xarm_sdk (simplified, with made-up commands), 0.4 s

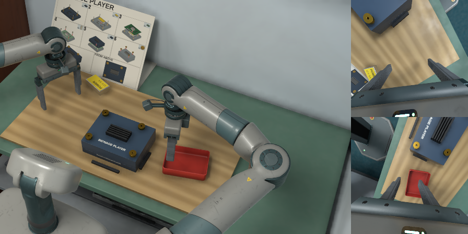R 559 -119 948, 0 0 -100, 96 27 0, 62. L 639 348 895, 0 -1 -100, -88 47 0, 128. Base. Camera -455 -482 2214, 65 23 -72, 40 -91 7
right.set_servo_cartesian([558.5, -118.9, 948.1, 179.9, 0.2, 106.0])
right.set_gripper_position(412)
left.set_servo_cartesian([638.9, 348.3, 894.5, -179.9, -0.3, -118.0])
left.set_gripper_position(850)
base.move(0.0, 0.0, 0.0)

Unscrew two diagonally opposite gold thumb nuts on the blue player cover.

right.set_servo_cartesian([563.6, -63.4, 945.2, 180.1, -0.1, 98.5])
left.set_servo_cartesian([674.4, 463.9, 862.1, -179.9, 0.1, -99.3])
